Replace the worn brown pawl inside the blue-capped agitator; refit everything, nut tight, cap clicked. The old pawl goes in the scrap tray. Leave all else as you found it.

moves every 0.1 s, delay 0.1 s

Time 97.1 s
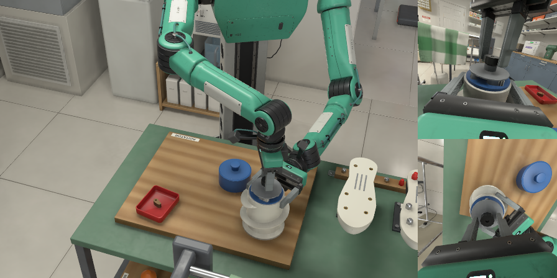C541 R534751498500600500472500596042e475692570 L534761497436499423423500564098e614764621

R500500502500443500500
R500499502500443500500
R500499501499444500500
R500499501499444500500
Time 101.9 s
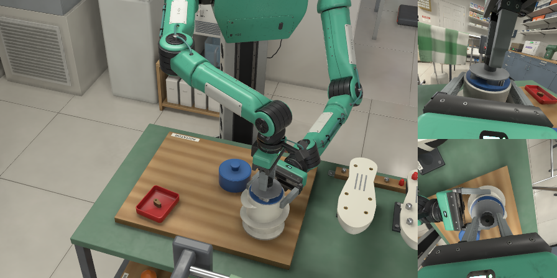C541 R535751498499600501451500413042e475693570 L534761497436499423423500564098e615764621

R500499501499496500500
R500499501499476500500
R500499502500455500500
R500499502500445500500
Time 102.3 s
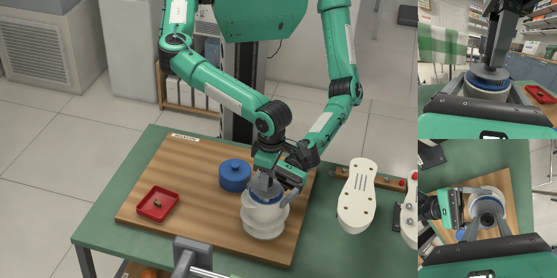C541 R534752498499600500464500407042e475693570 L534761497436499423423500564098e614764621

R500499501500443500500
R500499501500443500500
R500499501500443500500
R500499501499443500500
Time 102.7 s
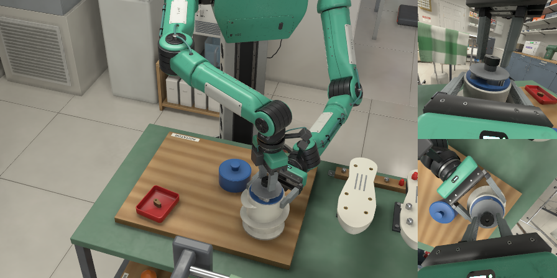C541 R535752498500600500545501411042e475693570 L534761497436499423423500564098e615764621

R500499501499443500500
R499499502500442500500
R500499502500443500500
R500499501500443500500
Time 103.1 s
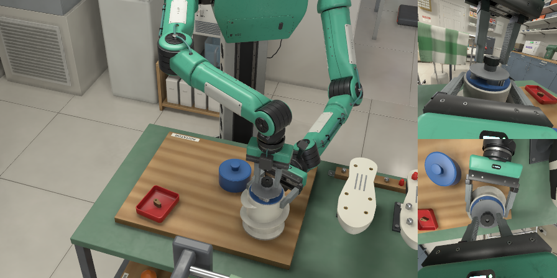C541 R534751498500600500597500476042e475693570 L534761497436499423423500564098e615764621

R500499501500443500500
R500500501500443500500
R500500501499442500500
R500499501499443500500
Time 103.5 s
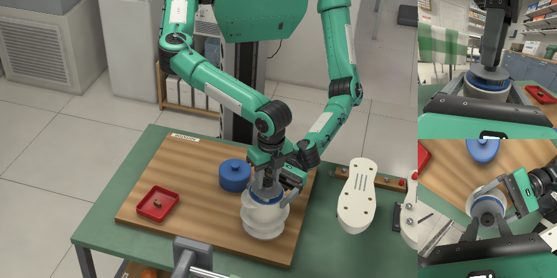C541 R535752498500600500575500566042e475693570 L534761497436499423423500564098e615764621

R499499502500443500500
R500499502500443500500
R500499501500442500500
R500499501500442500500
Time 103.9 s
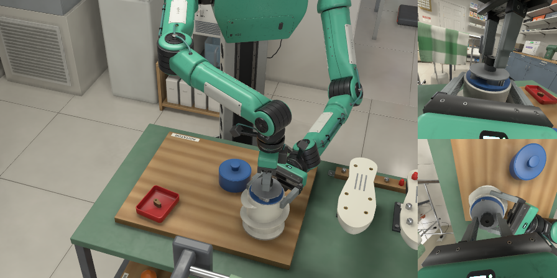C541 R535752498500600500500500600042e475693570 L534761497436499423423500564098e615764621

R500499501500443500500
R500499501500443500500
R500499502500447500500
R500499502500466500500
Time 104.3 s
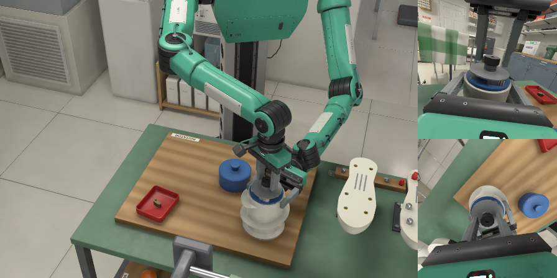C541 R534752498500600500432500573042e475693570 L534761497436499423423500564098e615764621

hold
hold
hold
R500499501499500500460
